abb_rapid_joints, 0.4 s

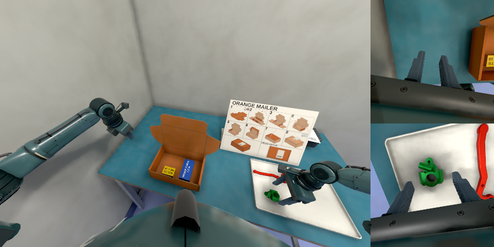R joints 59 85 -100 106 87 -45 -59, 312 -407 48, 4 21 -98, 97 -23 -1, 71. L joints 49 48 -49 94 60 -85 3, 530 281 172, 25 -7 -97, -51 -86 -6, 28. Torso joints 454. Base. Head 0 42. Camera 114 0 629, 74 0 -67, 0 -100 0
T_ROB_R: MoveAbsJ [58.6,85.2,-99.9,105.7,87.4,-44.8,-59.2], vmax, fine, tool0;
T_ROB_R: g_MoveTo 71.2;
T_ROB_L: MoveAbsJ [48.8,48.2,-49.1,94.3,59.7,-84.7,3.2], vmax, fine, tool0;
T_ROB_L: g_MoveTo 27.7;
Set_torso [454.3];
Set_base [0.0,0.0,0.0];
Set_head [0.0,41.9];

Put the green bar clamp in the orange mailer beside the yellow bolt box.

T_ROB_R: MoveAbsJ [60.7,80.4,-106.8,101.8,86.7,-39.8,-58.3], vmax, fine, tool0;
T_ROB_R: g_MoveTo 32.0;
T_ROB_L: MoveAbsJ [48.8,48.1,-49.1,94.2,59.7,-84.6,3.1], vmax, fine, tool0;
Set_base [-0.1,0.0,0.0];
Set_head [0.2,41.9];
